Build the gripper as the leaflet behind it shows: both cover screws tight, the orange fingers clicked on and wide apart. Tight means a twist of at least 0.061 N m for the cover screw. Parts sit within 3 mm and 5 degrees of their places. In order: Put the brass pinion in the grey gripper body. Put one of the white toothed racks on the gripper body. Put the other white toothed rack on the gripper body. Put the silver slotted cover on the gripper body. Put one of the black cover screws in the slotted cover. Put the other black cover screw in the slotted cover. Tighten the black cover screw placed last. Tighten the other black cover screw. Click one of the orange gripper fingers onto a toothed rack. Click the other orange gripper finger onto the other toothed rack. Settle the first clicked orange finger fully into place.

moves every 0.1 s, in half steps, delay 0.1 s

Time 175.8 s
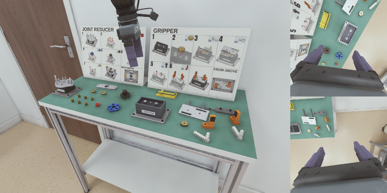C532 R588525327505599512596499472094e575429250 L490552399513599499483501401094e412460412

hold
B498495500
B494483500
B490469501
B486457501
B484452501
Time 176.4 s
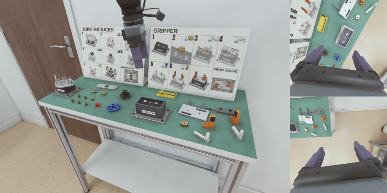C532 R597525319505599512596499473094e585429242 L500552391513599499483501401094e422460403

B484454501
B487463501
B492476501
hold
hold
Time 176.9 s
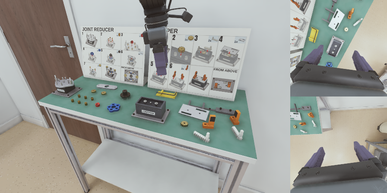C532 R611525306505599512596499473094e598429230 L513552378513599499484501401094e435460391

hold
hold
hold
hold
hold
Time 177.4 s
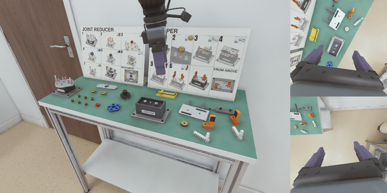C532 R610525307505599512596499473094e598429231 L512552379513599499484501401094e434460391

R500506500 L500506500
R500520500e500518500 L500520500e500518500
R500536500e500536500 L500536500e500536500
R498544499e500544500 L498544499e500544500
R500544500e500542500 L500544500e500544500
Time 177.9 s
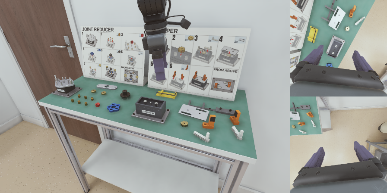C532 R610531307505599512596499473094e598434231 L512558379513599499484501401094e435465391

R500538500e500540500 L500538500e500540500
R500526500e498530499 L500526500e499530502
hold
hold
hold
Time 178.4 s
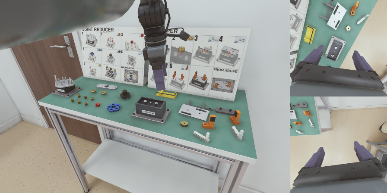C532 R610538307505599512596499473094e598442231 L512565379513599499484501401094e434474391

hold
hold
R487510511503498499460 L485500505
R470520524508498498500 L469500514
R450532538514496496500 L448500525
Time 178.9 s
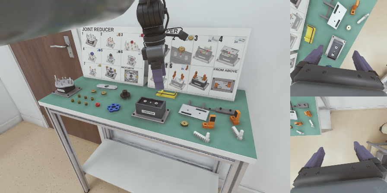C532 R607540310505599515596499474094e599444231 L509565381513599499484501401094e431473392

R438540547516496496500 L436500530
R426546554521494496500 L424500534
R420550560521494496500 L416500536
R419550562521494496500 L412502539
R418548563524494495500 L412502539
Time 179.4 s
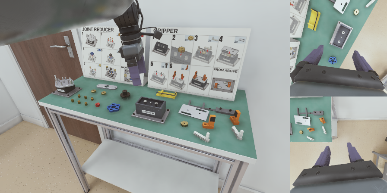C532 R589552323508595531598499478054e602459233 L490565389514599499483501401094e414472395

R418548561524492495500 L412500539
R419550559521492496500 L412500539
R418550561523494497500 L414500540
R418548561523494497500 L415500538
R419550559523494497500 L413502537
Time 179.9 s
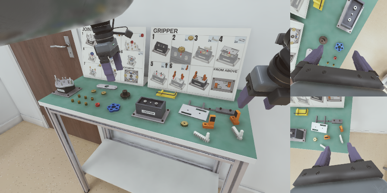C532 R564567342508584553599500485054e598496239 L463565401514599499483501401094e386470392

R419548559523494497500 L413502537
R419548559523494497500 L421500535
R421548558524494498500 L433500530
R427544552523494497500 L448500525e466488482
R435538547521494496500 L462500517e478488490
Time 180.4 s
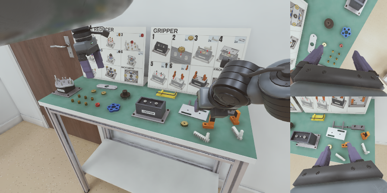C532 R543579356506573568600501490054e585518241 L444565409513599499484501401094e372469387

R451530540516494496500 L481500509
R465522528513496498500
R485510514
hold
R502500501
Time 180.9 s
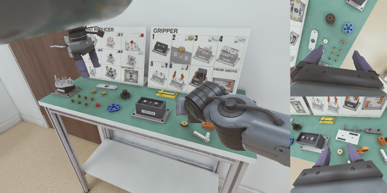C532 R533585364505565576600500494054e574530246 L441565411513599499483501401094e369468385

hold
hold
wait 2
R500508504500500500485
R498520508
R497530512
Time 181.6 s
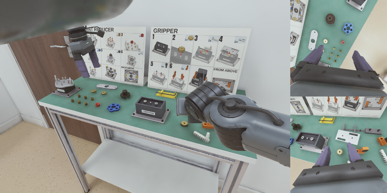C532 R533587365505565576600500494054e573531247 L441565410513599499484501401094e369468385

R498538515
R499542513
R497542510
R499536506
R500528504
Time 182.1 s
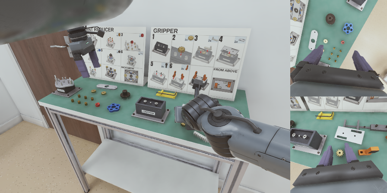C532 R532597368505565576600500494039e570535250 L441565411513599499484501401094e369468385

R501518503
R500512500
hold
hold
R500500500500500500461
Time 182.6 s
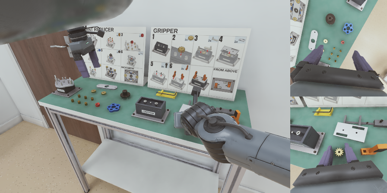C532 R532601368505565576600500494039e568536251 L441565411513599499484501401094e369468385

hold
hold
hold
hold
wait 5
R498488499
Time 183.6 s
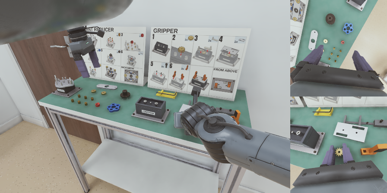C532 R532601368505565576600500494026e568536251 L441565410513599499484501401094e369468385

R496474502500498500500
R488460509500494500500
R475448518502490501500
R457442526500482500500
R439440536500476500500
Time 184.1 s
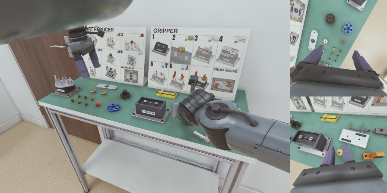C532 R528591371500565576600500500027e570534252 L441565410513599499484501401094e369468385

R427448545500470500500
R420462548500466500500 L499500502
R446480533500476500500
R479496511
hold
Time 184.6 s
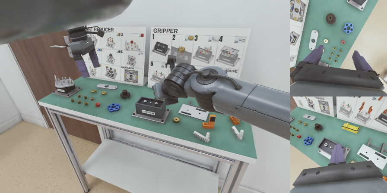C532 R511581381483565574597499523000e570535264 L440565411513599499484501401094e369468385

hold
hold
R511502493500498500540
R522506483500494500540
R533510475500492500540
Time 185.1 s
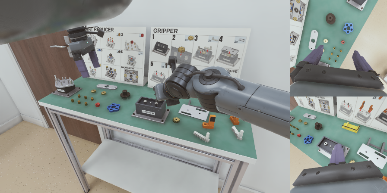C532 R513582380481565574597500525000e570535264 L440565411513599499484501401094e369468385

R538510471500490500540
R541510471500488500540
R541510471499488502535
R533510475499490502500
R525508482500494500500
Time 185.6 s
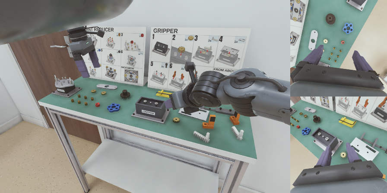C532 R524585371473565571594500535054e581526256 L441565411514599499484501401094e369468385

R512504491
R504500498500498500500
hold
hold
hold
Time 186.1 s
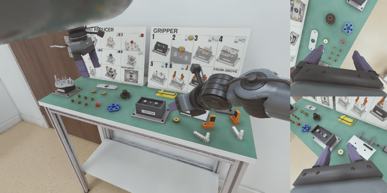C532 R526585370472565571593500537054e582525255 L441565411513599499484501401094e369468385

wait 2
R500510504500508500485
R499520509500514500500
R496530511500522500500
R497536512501528498500
R498542511501528498500
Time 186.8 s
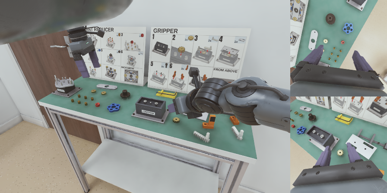C532 R526589372479565573596500527044e578529255 L441565411513599499484501401094e369468385

R499544509500524500500
R500538507500516500500
R499532502500508500500
R500522500
R500512500
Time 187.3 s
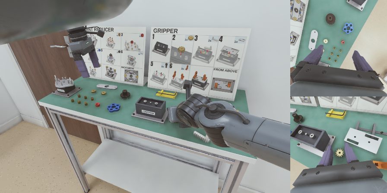C532 R525600374493565576600500509039e568536256 L441565411513599499484501401094e369468385

R500506500
hold
R500500500
R500498500500500500461
hold
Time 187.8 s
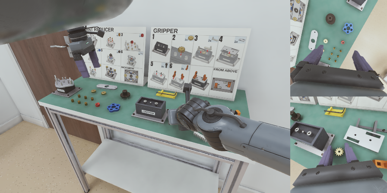C532 R525601374493565576600500509039e568536256 L441565411513599499484501401094e369468385

hold
hold
hold
hold
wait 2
R499488502
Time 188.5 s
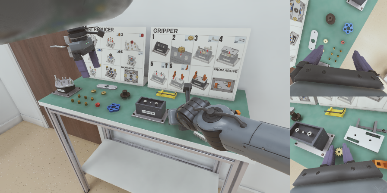C532 R525601374493565576600500509026e568536256 L441565411513599499484501401094e369468385

R496474502
R492458505500498500500
R489444507500494500500e510494499
R481430512500492500500
R470422515500490500500
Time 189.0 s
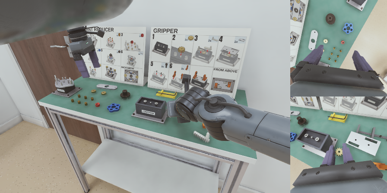C532 R524592375492565576599500511026e570535256 L441565411513599499484501401094e369468385

R458424524500486500500
R448436529500482500500
R442462531500480500500
R439488532500478500500
R446512528500480500500
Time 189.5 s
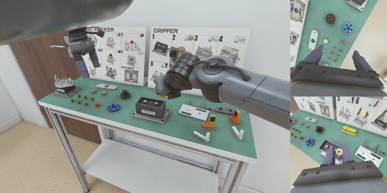C532 R510575383480565573596500527026e569536268 L441565411513599499484501401094e369468385

R456530523500484500500
R470536515500488500500
R482532510500492500500
R492518505
R497506501
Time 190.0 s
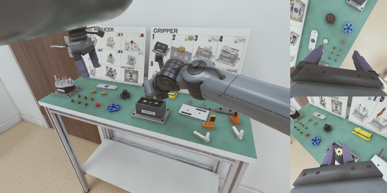C532 R500582388471565570592500539026e565537274 L441565411513599499484501401094e369468385

hold
hold
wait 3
R501502498
R501506498501500503500
R501512498
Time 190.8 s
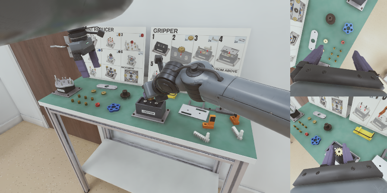C532 R500583387471565570592500539026e565537274 L441565411513599499484501401094e369468385

R501514498
R498516499
R498514499
R500510500e491506495
R500508500e491504495
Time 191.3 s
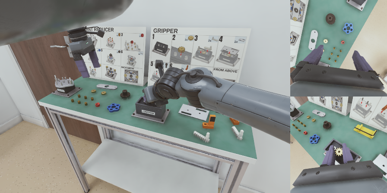C532 R500587387470564571592501539026e565538273 L441565411513599499484501401094e369468385

R500506500
hold
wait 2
R500502500
R500506500
R500508500
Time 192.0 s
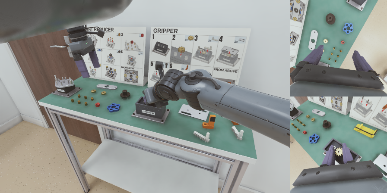C532 R500588387470564571592501539026e563538272 L441565411513599499484501401094e369468385

R500506500
R500504500
hold
hold
R500502500500500500514
R500502500500500500505
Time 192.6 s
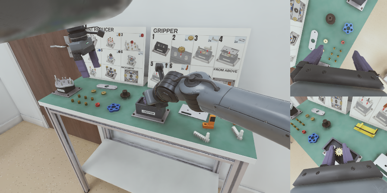C532 R500589387470564571592500539026e563539272 L441565411513599499484501401094e369468385

hold
hold
hold
hold
hold
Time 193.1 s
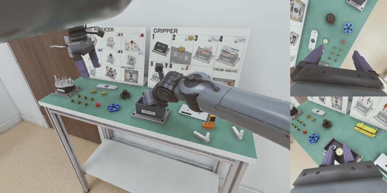C532 R500589387470564571592501539029e563539272 L440565411513599499484501401094e369468385

hold
R502492501
R503480499
R506470497
R512468491498498499524
R523472481498496499500
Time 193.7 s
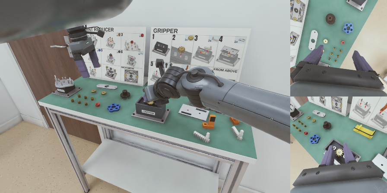C532 R502584386470565570592500539031e566537272 L441565411513599499484501401094e369468385

R534478469500494500500
R549490452500490500500
R561502443498486499500
R569508438498486499500
R571508435498486499500
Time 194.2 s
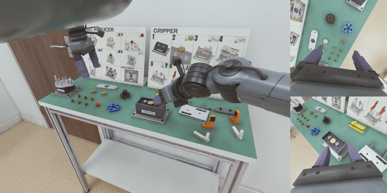C532 R514581375465565567588500547055e576530263 L441565411513599499484501401094e369468385

R572512433497486501500
R572512433497486501500
R574510434498486499500
R572510433498486499500
R566510439498488499500
